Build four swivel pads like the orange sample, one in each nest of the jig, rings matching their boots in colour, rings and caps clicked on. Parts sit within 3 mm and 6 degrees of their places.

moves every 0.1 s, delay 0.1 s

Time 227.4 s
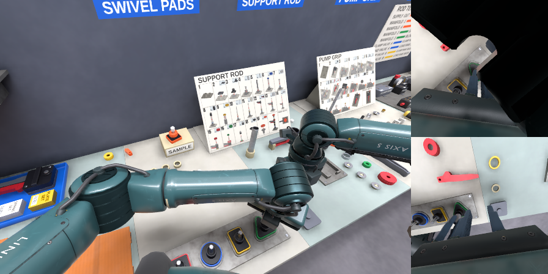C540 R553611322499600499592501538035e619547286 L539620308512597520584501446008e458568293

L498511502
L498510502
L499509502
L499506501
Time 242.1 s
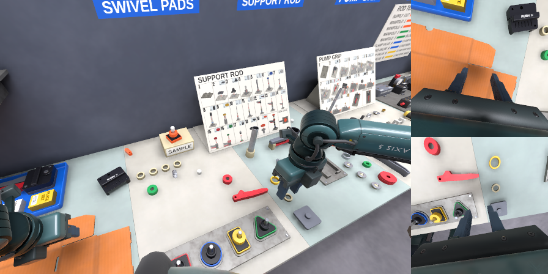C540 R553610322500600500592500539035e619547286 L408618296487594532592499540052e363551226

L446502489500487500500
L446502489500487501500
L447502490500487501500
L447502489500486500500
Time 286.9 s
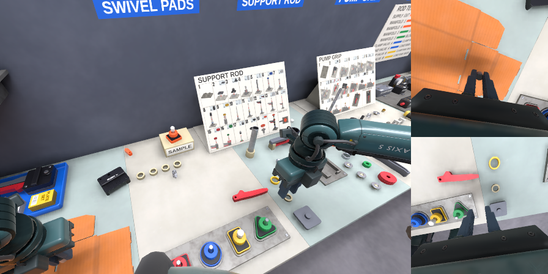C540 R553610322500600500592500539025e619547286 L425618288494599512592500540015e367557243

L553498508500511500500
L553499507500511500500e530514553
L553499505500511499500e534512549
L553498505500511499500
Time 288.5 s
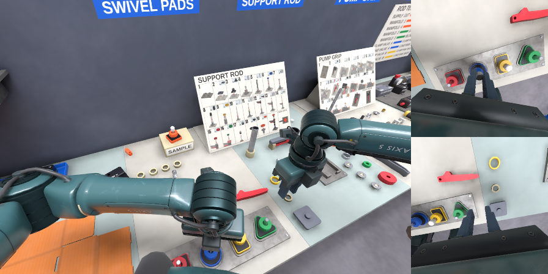C540 R553610322500600500592500539025e619547286 L502615295501599514599501487015e427569293

hold
L500500499
L499504493499500499500
L498508488
L498509491
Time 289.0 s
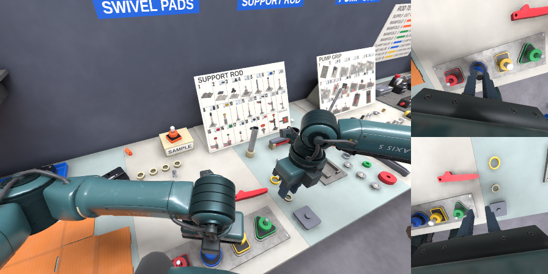C540 R553610322500600500592500539025e619547286 L501617293502599513599500487015e426570292

L499510496
L500510499
L500510500
L500509501
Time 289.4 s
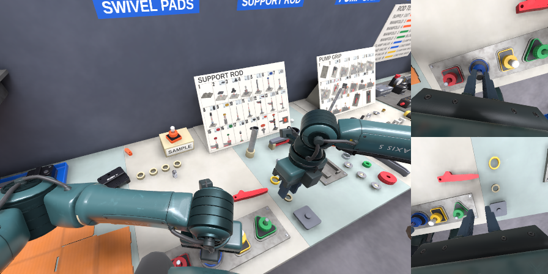C540 R553610322500600500592500539025e619547286 L501621292502599513599500487015e426572291

L500510501
L499511500
L499514500
L499514500
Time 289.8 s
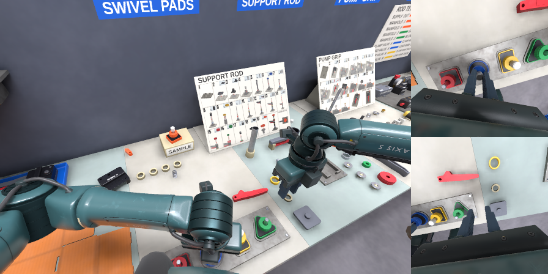C540 R553610322500600501592500539025e619547286 L502622292503599514599499487015e426573292

hold
hold
L498508499
L498503499
L499497499
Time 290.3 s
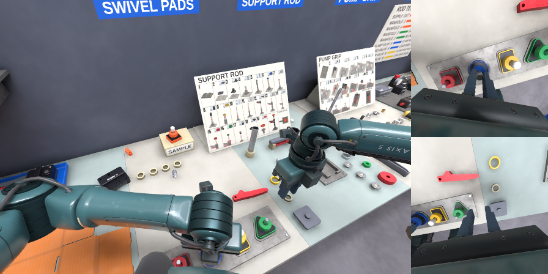C540 R553610322500600500592500539025e619547286 L501622292502599514599499487015e425572291

R500499500 L499493499
L500493500
hold
hold
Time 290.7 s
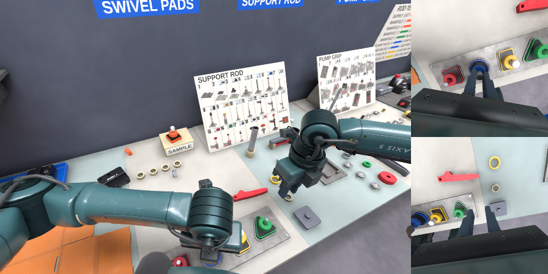C540 R553610322500600500592500539025e619547286 L501620292502599513599500487015e426571292

hold
L500504500
L500507500500500500511
L500505500
L500502500
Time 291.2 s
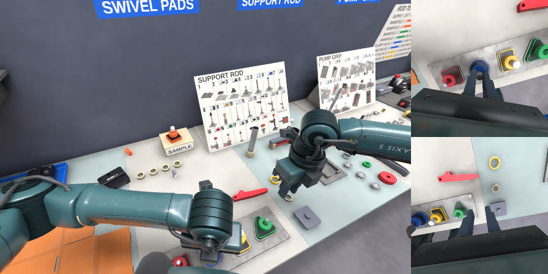C540 R553610322500600500592500539025e619547286 L501622292502599513599500487024e425572292

hold
L500499500
L499490499
L495482497e497496501
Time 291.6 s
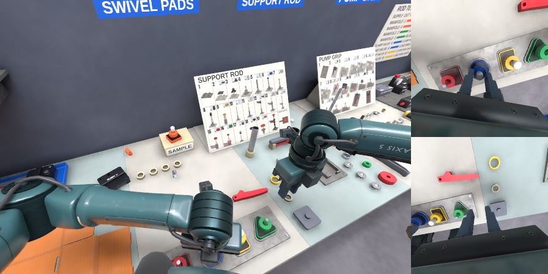C540 R553610322500600500592500539025e619547286 L501622292502599513599500487026e425572292

L482483489497498500500e484496498
L467488479493496500500e469488496
L458495474492495500500e459487491
L454503472492495501508e455497482
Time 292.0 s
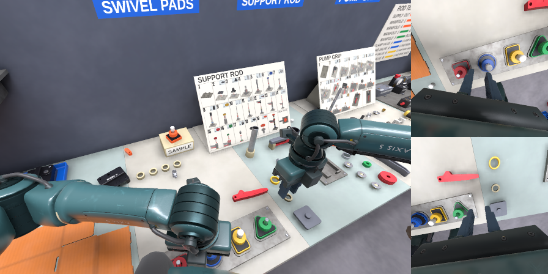C540 R553610322500600500592500539025e619547286 L493615287502600508600499490026e418568291

L453510472492495501500
L454514472491495501500
L456517472491495500500
L459518474492495500500
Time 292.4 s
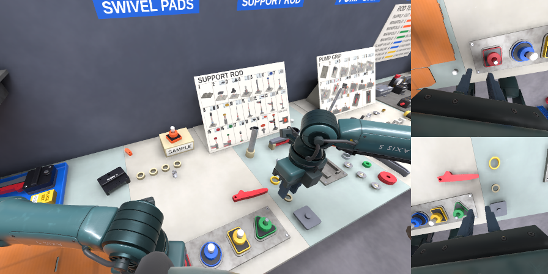C540 R553610322500600500592500539025e619547286 L473618275501600496600499498034e398568281

L468514480494496501500
L479509487496498501500
L490505494
L497502498
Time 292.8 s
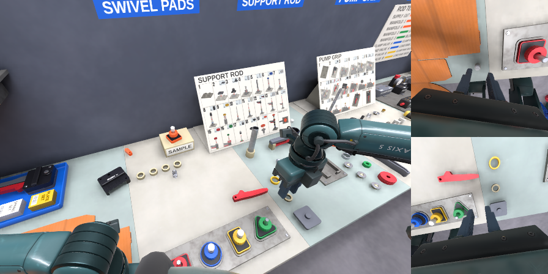C540 R553610322500600500592500539025e619547286 L458625266501599487600500504034e382568266

hold
hold
L500511501
L501522502499499500500
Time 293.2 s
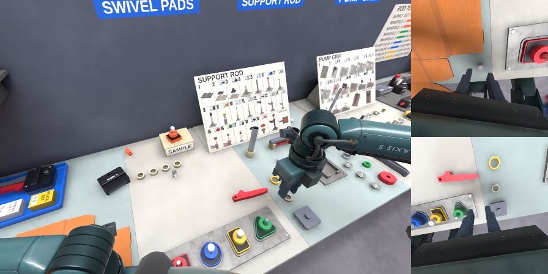C540 R553610322500600500592500539025e619547286 L458625265501599487600500504034e382568266

L501522501
L500515500
L499508500
hold
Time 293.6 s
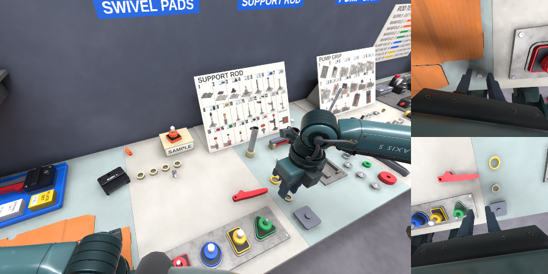C540 R553610322500600500592500539025e619547286 L458634266501599486600500505034e383572264

hold
L501499500500500500473
hold
L500500500
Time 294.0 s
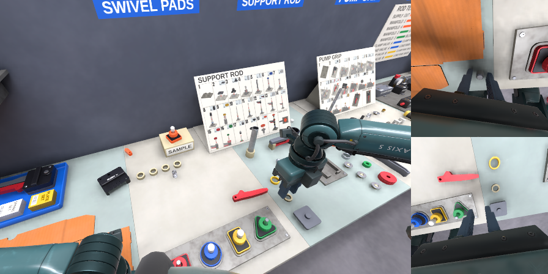C540 R553610322500600500592500539025e619547286 L458634266501599486600500505022e383572264

hold
hold
hold
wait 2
L502490502
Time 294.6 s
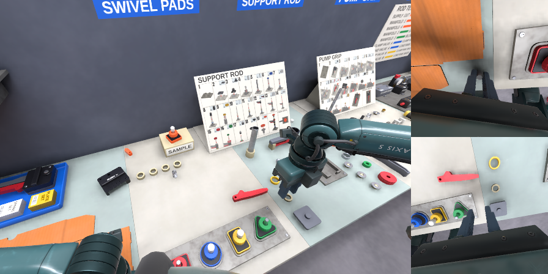C540 R553610322500600500592500539025e619547286 L458634266501599486600500505015e383572264

L506480506500501500500
L516475514500502501500
L525474523500503500500
L530476528500503500500
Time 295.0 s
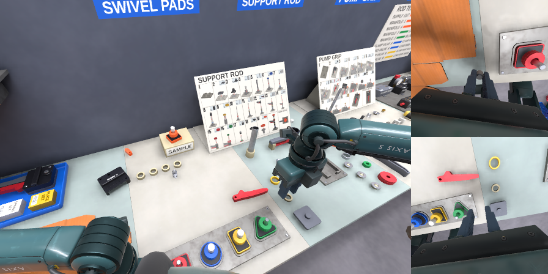C540 R553610322500600500592500539025e619547286 L464624272500599486600500502015e389569273

L532479530500503500500
L532482530501503500500
L531486529501503500500
L524492523
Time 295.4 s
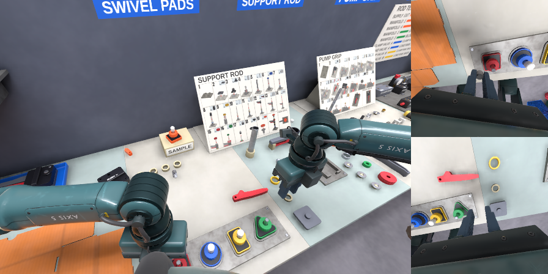C540 R553610322500600500592500539025e619547286 L477616283499599486600501498015e401567284

L517497515500501499500
L508499508
hold
L500500500
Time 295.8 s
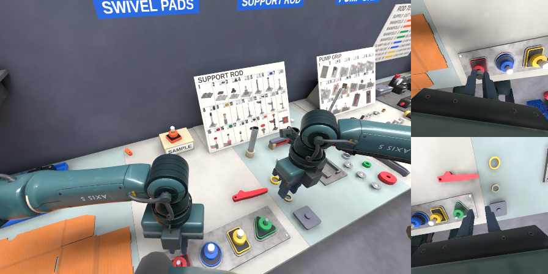C540 R553610322500600500592500539025e619547286 L483615289499599486600500496015e409565289

hold
L500501498
L500504490
L499508483
L499511487500501500500
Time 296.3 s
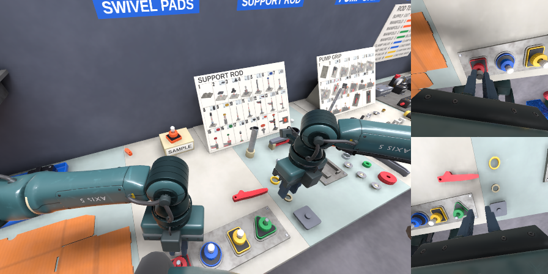C540 R553610322500600500592500539025e619547286 L483616286500599486600500496015e408567288

L500512495
L500512499
L500511500
L500510500
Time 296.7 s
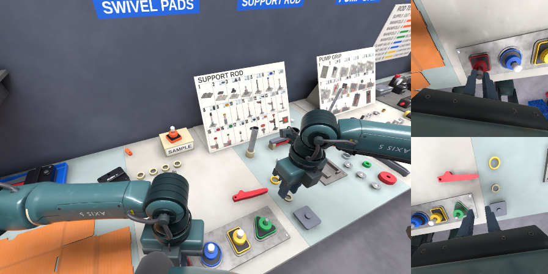C540 R553610322500600500592500539025e619547286 L483621283499599486600500495015e408569287

L500510500
L499514499500500501500
L499516499
L499517499
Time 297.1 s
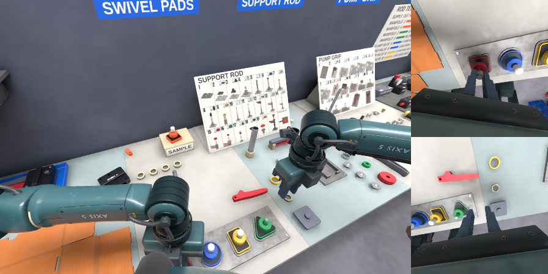C540 R553610322500600500592500539025e619547286 L483622284499599487600500495015e408570287

hold
L498515498
hold
hold
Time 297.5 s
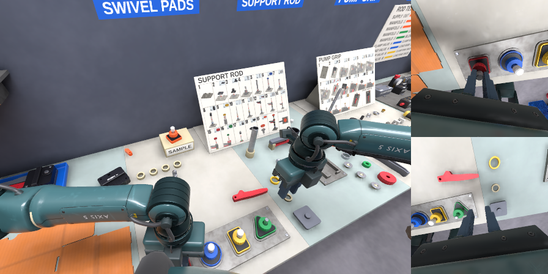C540 R553610322500600500592500539025e619547286 L483623284499599487600500495015e409570287

L498509498
L498503499
L499498499
L499494499
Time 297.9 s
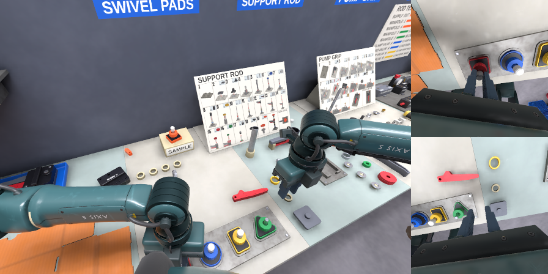C540 R553610322500600500592500539025e619547286 L483622284499599487600500495015e408569287

L500493500
hold
hold
L500500500
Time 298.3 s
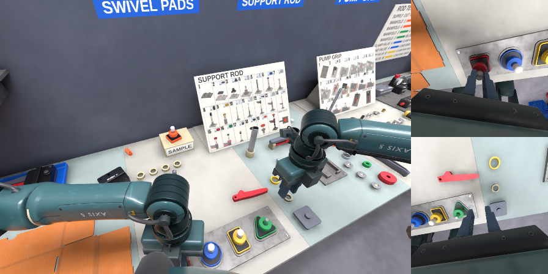C540 R553610322500600500592500539025e619547286 L483621284499599486600501495015e409569287

L500501500
L500504500
L500506500500500500511
L500505500
hold
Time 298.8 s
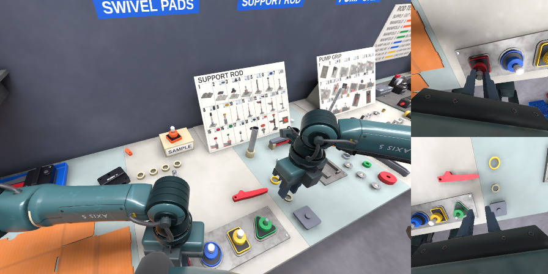C540 R553610322500600500592500539025e619547286 L483622284499599486600501495026e409569287

hold
L500498500
L499490500500499500500
L496482500501497500500
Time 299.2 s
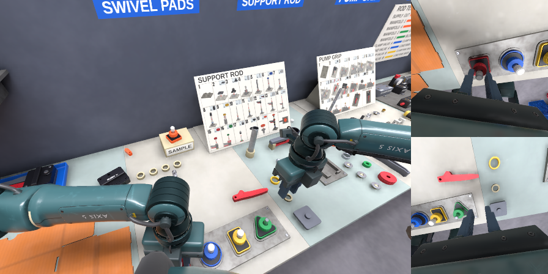C540 R553610322500600500592500539025e619547286 L483621284499599486600501496026e408569287

L486480501502491501500
L475482502503486503500
L467488503504483503500
L464493503505482503504
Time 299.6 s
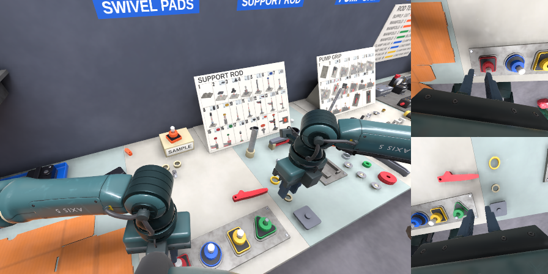C540 R553610322500600500592500539025e619547286 L473613285498600491599503515026e399564284

L463496502505482504500
L464497503504483504500
L463498503504483503500
L463498503505483503500
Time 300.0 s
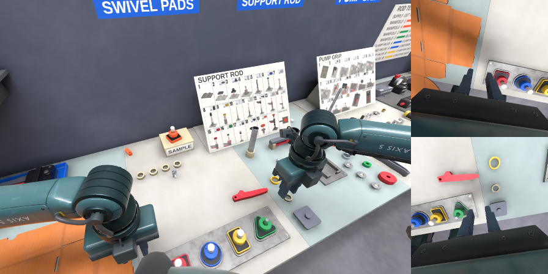C540 R553610322500600500592500539025e619547286 L459612286495600496592506538030e389561277

L463498502505483503500
L463498502504482504500
L463498502504482504500
L463499502505483503500
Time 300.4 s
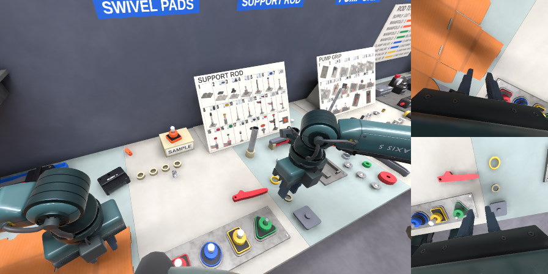C540 R553610322500600500592500539025e619547286 L442611287490600501578507562030e377558264

L463500503505483503500
L463500502504483504500
L463499502504483504500
L463499502504482503500
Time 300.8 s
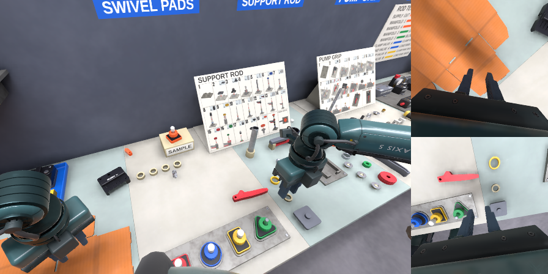C540 R553610322500600500592500539025e619547286 L426610288485599505559505581030e369555250

L463500502505482503500
L464500502505483503500
L470499501503487503500
L477499501502491502500
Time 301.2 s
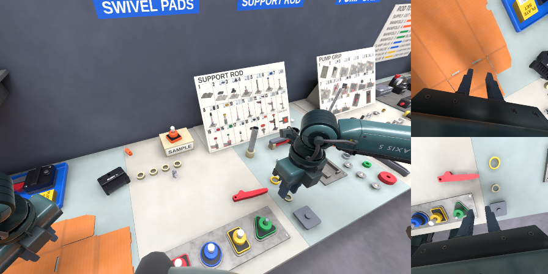C540 R553610322500600500592500539025e619547286 L408610289478597507533501594030e364551236

L488500501
L497500500
hold
L500500500
hold
B500498500
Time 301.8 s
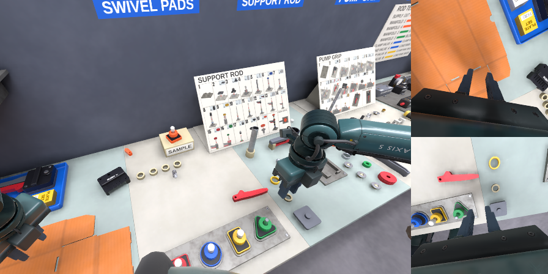C540 R553610322500600500592500539025e619547286 L405610290477597507530500595030e364550234

B500495500
B499492500
B499489500
B499486499
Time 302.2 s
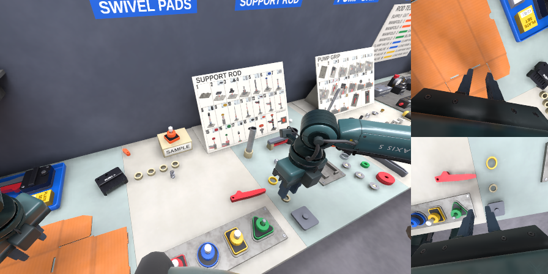C540 R553610322500600500592500539025e618547286 L405610290477597507530500595030e363550234

B499483499
B498480499
B498477499
B498475499
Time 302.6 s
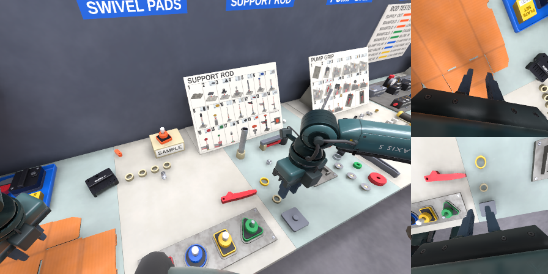C540 R553610322500600500592500539025e619547286 L405610290477597507530500595030e364550234

B498472499
B497470499
B497468499
B497467499
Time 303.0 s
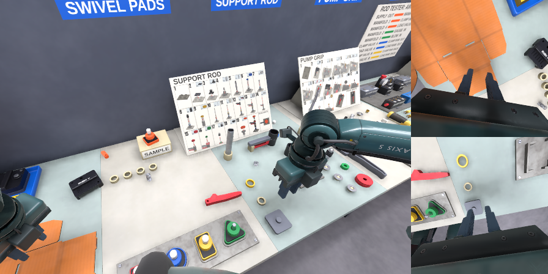C540 R553610322500600500592500539025e617547286 L405610290477597507530500595030e362550233

B497465499
B497464499
B497463499
B497463499
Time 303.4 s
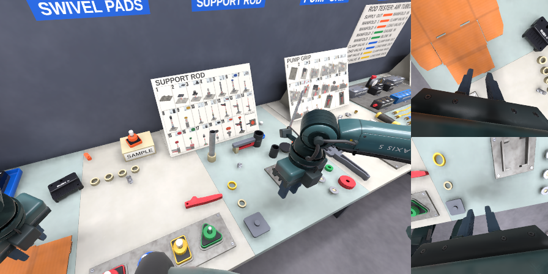C540 R553610322500600500592500539025e619547286 L405610290477597507530500595030e364550234

B497462499
B497461498
B497462498
B497463499
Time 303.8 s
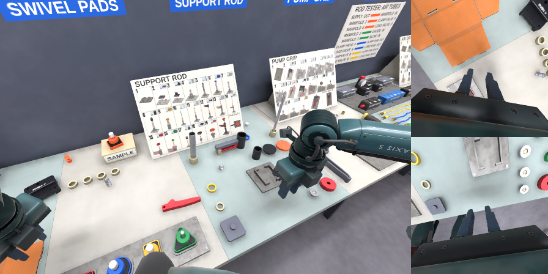C540 R553610322500600500592500539025e619547286 L405610290477597507530500595030e364550234

B497463499
B497463499
B497465499
B497467499
